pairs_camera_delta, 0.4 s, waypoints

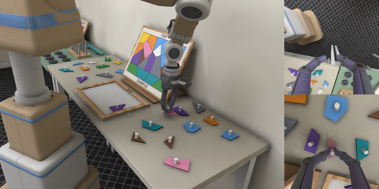R 105 53 978, -2 89 45, -67 32 -67, 6, tips 0 -10 146, 0 12 147. L -655 -258 1268, -2 89 45, -74 -32 59, 25, tips 0 21 146, 0 -21 146. Base. Camera 528, 2 -89 -45

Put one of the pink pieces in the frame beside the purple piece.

R: position x=-21 y=-29 z=-7 rotation rx=-0.1 ry=+10.6 rz=+5.4 grip=-6 thumb thumb_x=+0 thumb_y=+4 thumb_z=-2 index index_x=+0 index_y=-7 index_z=-2 | L: position x=+0 y=+0 z=+0 index index_x=+0 index_y=+0 index_z=+0 | base forward=+0 left=+0 turn_left=+0.0
